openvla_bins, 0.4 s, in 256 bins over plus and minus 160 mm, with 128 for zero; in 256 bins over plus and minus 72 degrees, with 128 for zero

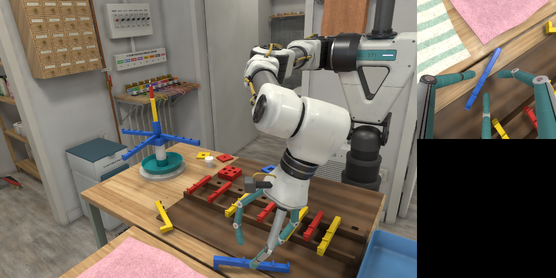R 93 227 583, -28 85 44, 16 -40 90, 50, tips 0 -32 200, 27 15 200, -27 15 199. Base. Camera 1339, -7 -92 -38

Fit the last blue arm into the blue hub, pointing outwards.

124 140 133 126 128 129 58 128 133 128 125 126 128 131 126 128 128 128 128
